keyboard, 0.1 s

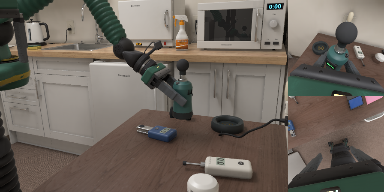R -340 90 626, 0 100 0, -55 0 -84, 110. L 120 258 816, 74 59 -34, -42 0 -91, 60. Camera 385, -1 29 96, 100 4 0

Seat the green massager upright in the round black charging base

L> d23 f1 w7 q3 x10
